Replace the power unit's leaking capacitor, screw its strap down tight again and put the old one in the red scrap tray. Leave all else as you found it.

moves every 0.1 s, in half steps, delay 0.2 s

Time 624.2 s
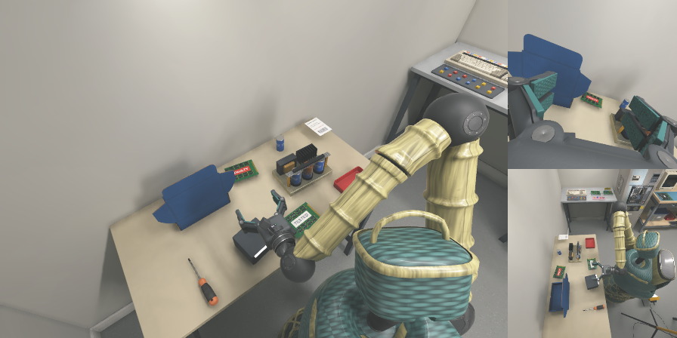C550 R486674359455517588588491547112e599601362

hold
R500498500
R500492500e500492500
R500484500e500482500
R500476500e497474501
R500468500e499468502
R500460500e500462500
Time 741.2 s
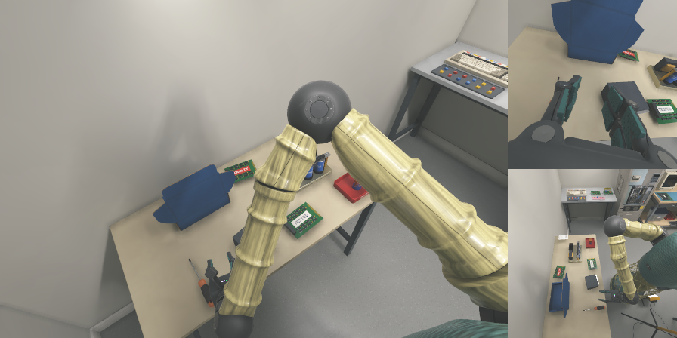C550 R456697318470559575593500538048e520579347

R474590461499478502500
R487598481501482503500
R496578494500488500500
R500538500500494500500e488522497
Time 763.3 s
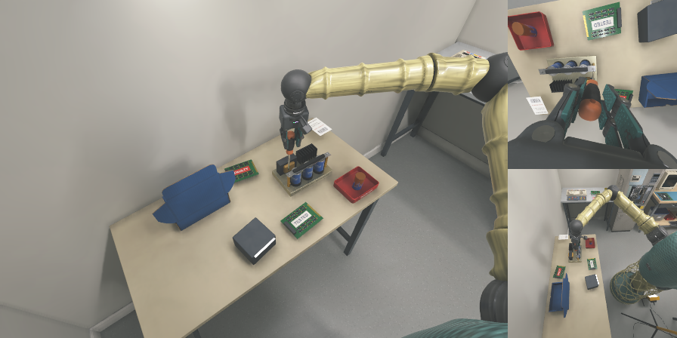C550 R517661415497599511402499481031e638597392

hold
R501500498
R499514497501504498500
R499530497501506498500
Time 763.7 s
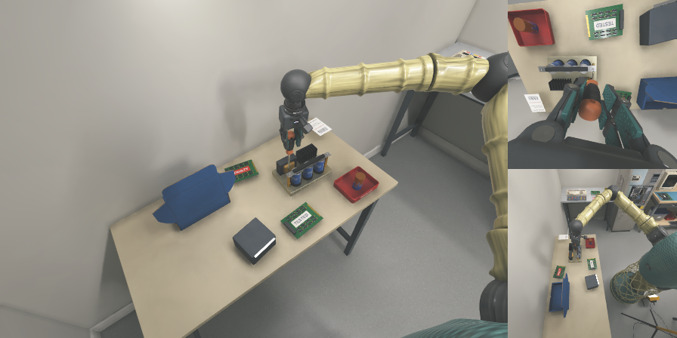C550 R517661415497599511402500479031e638597392

R498532499503506499500
R498526499502508501500
R496514498500538500500
R495508497498578499500e474494503
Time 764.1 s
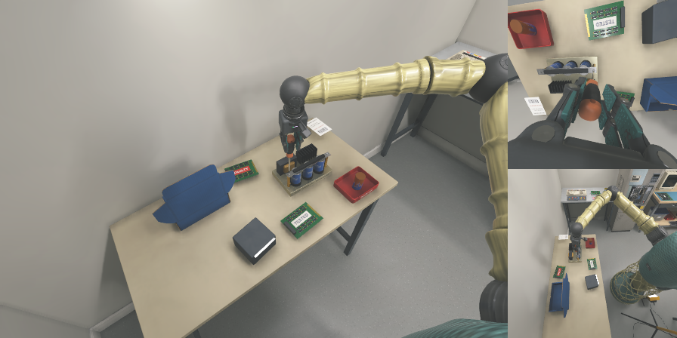C550 R517666415499599512402501482031e637598393

R491508500496600498500e465492504
R490508502496606500500
R491508505497608501500
R493508506497610501500
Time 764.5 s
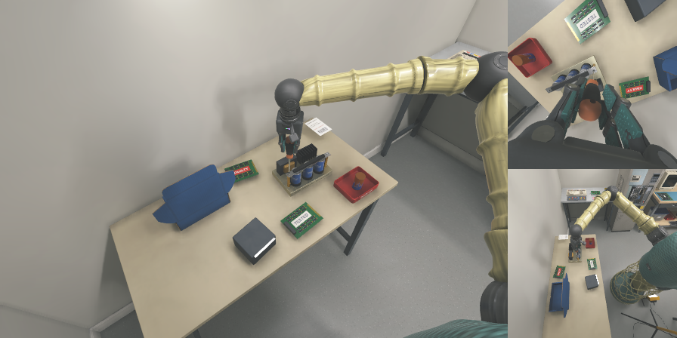C550 R516667415505599512405501531031e632596393

R495508506497610501500
R495508506499610502500e487496500
R498508508499610502500
R498508508498608504500
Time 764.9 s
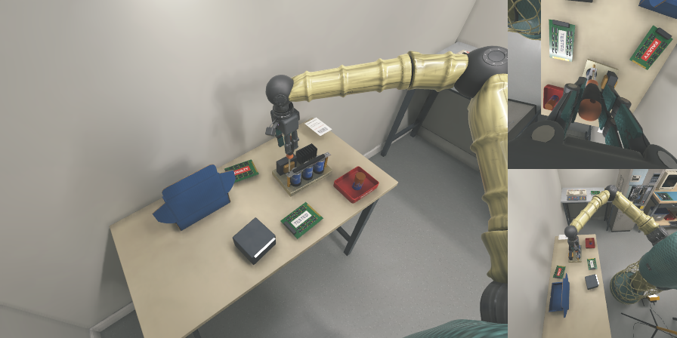C550 R515667417512599504457501590031e625592393

R501508507499608502500
R502508505501610503500
R504508506501610503500
R506508507501608503500e521498497
